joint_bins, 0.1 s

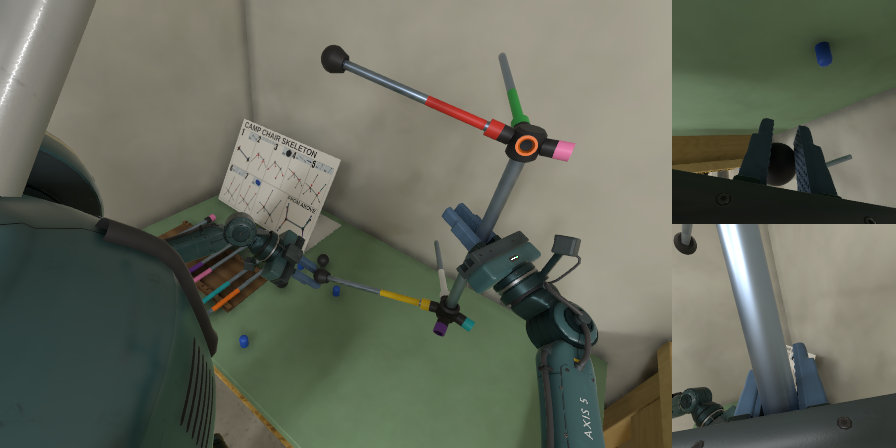R joints 44 26 -39 80 -37 48 -87, 564 -29 388, 19 95 25, 98 -20 2, 18. L joints -2 31 -10 112 53 -56 -51, 458 183 123, 56 -54 -63, 81 51 28, 21. Torso joints 442. Base. Camera 121 -186 677, 57 55 -61, 74 -67 8

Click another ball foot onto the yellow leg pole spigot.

128 128 128 128 128 128 128 1 126 129 129 127 130 130 125 45 128 128 128 128
